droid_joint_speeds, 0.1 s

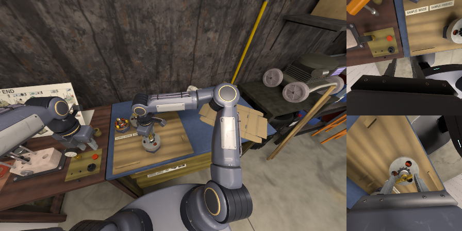R joints 6 55 65 96 -60 85 -164, 414 5 126, 0 0 -100, -86 50 0, 54. L joints -17 4 -12 107 -20 72 -4, 375 256 204, 0 0 -100, -26 -97 0, 40. Torso joints 504. Base. Camera 49 -21 666, 65 -18 -74, -27 -96 0

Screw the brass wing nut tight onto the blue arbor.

[0.01, 0.03, 0.03, 0.00, -0.03, 0.03, -0.33, 0.50, 0.00, 0.00, 0.00, 0.00, 0.00, 0.00, 0.00, 0.63, 0.000, 0.000, 0.000, 0.00]
